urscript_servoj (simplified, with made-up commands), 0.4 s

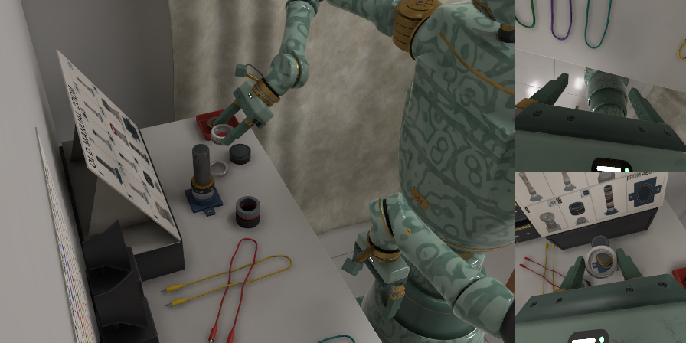R joints 89 78 -107 132 38 -66 -79, 479 -335 1008, 77 -4 -64, -5 -100 0, 57. L joints 76 40 -94 125 100 -103 118, 343 136 918, 0 0 -100, 0 -100 0, 110. Torso joints 371. Base. Camera 849 671 1874, -31 -67 -68, -92 40 2
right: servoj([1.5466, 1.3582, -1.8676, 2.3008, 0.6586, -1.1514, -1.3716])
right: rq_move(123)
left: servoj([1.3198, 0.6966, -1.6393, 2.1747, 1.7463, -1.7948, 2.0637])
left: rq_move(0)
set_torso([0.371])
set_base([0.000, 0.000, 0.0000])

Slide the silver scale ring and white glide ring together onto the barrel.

right: servoj([1.5533, 1.2723, -1.8503, 2.1605, 0.6908, -1.0876, -1.4213])
right: rq_move(146)
